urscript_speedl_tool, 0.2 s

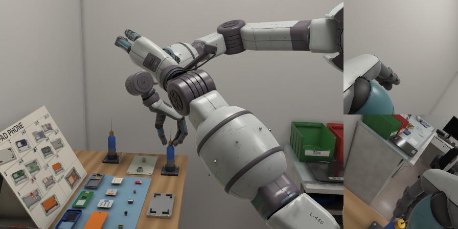R 3 501 1450, 0 100 0, 100 0 6, 20, tips 21 38 153, 33 78 155, 9 78 154. L -51 115 1069, -1 0 100, 90 43 1, 119, tips 21 14 152, 30 -130 154, 6 -130 154. Base. Camera 630, 0 27 96, 100 -2 0

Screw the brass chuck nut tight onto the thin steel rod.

speedl(in_tool([0.000, 0.000, 0.000, 0.00, 0.00, 0.00]), a=5) # right
rq_move(214) # right
set_thumb([0.000, 0.006, 0.002]) # right
set_index([0.001, -0.009, 0.004]) # right
set_middle([0.000, -0.007, 0.000]) # right
speedl(in_tool([0.000, 0.000, 0.000, 0.00, 0.00, 0.00]), a=5) # left
rq_move(0) # left
set_thumb([0.000, 0.000, 0.000]) # left
set_index([0.000, 0.000, 0.000]) # left
set_middle([0.000, 0.000, 0.000]) # left
set_base([0.000, 0.000, 0.00])
